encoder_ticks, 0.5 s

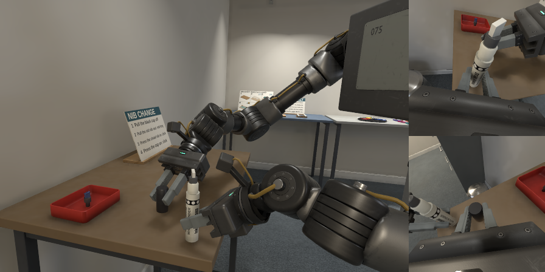R joints 44 16 -50 84 -40 -30 -128, 642 20 65, 51 64 -57, 79 -62 0, 25. L joints 14 15 -22 105 -36 -42 -146, 579 81 43, 69 -53 -49, -61 -80 0, 24. Torso joints 740. Base. Camera 610 534 300, -11 -98 -19, -99 10 3
2552,2228,1474,3005,1598,1712,597,25,2211,2220,1802,3247,1643,1566,389,24,740,0,0,2048

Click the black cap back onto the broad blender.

2651,2194,1510,3163,1381,1589,865,0,2210,2220,1802,3247,1644,1566,388,0,741,0,0,2048
